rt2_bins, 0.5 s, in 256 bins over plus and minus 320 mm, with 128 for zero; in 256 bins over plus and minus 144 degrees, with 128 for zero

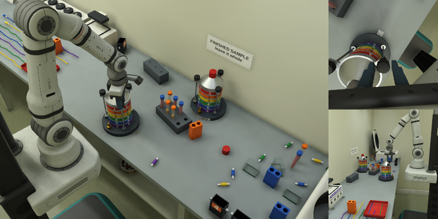R 364 21 195, 0 0 -100, -77 -63 0, 34. Base. Camera -170 -842 1203, 46 51 -72, 75 -67 0

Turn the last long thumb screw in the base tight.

0 128 128 128 127 128 181 176 128 128 128
